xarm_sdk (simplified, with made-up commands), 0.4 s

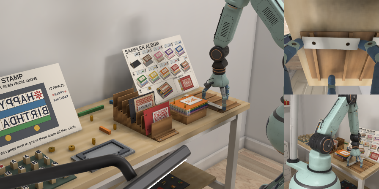R 347 -76 27, -2 -8 -100, 74 -67 4, 115, tips 0 -69 147, 56 34 146, -53 31 147. Base. Camera -405 1675 821, 52 -77 -38, -82 -57 1
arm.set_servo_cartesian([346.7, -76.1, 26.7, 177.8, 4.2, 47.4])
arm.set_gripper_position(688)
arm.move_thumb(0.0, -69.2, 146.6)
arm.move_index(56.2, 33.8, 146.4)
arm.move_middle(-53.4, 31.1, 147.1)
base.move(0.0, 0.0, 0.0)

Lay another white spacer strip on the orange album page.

arm.set_servo_cartesian([356.9, -46.5, 94.3, 177.8, 4.2, 47.3])
arm.set_gripper_position(667)
arm.move_thumb(0.0, -66.5, 146.5)
arm.move_index(55.2, 30.3, 146.4)
arm.move_middle(-54.7, 31.7, 146.9)
base.move(0.0, 0.2, 0.0)
